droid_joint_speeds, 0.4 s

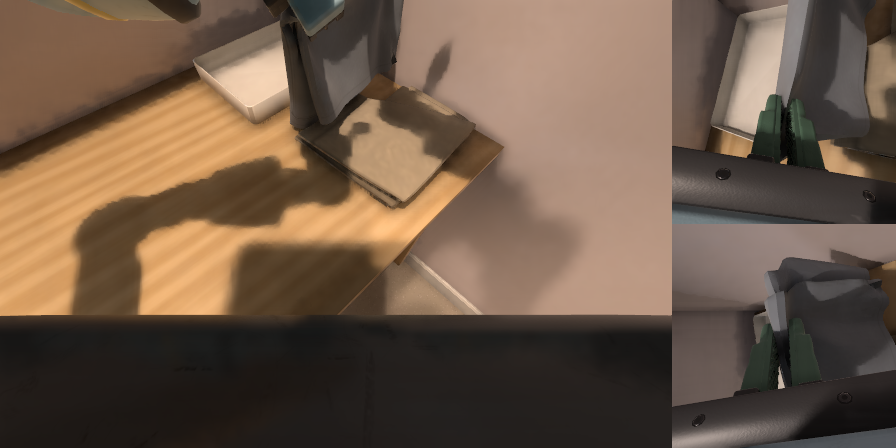R joints 141 15 -101 67 67 -60 118, 769 -82 1057, 78 3 -62, -50 -55 -66, 11. L joints 137 20 -89 100 54 -86 25, 628 42 1049, 78 1 -62, -51 -55 -66, 7. Torso joints 333. Base. Head 0 62. Camera 202 0 1214, 47 0 -88, 0 -100 0

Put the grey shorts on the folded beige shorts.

[-0.05, 0.28, -0.06, 0.48, -0.22, 0.00, 0.27, 0.95, -0.07, -0.12, -0.10, 0.14, -0.10, -0.08, 0.28, 0.95, -0.001, 0.000, 0.000, 0.000, 0.00, 0.00]
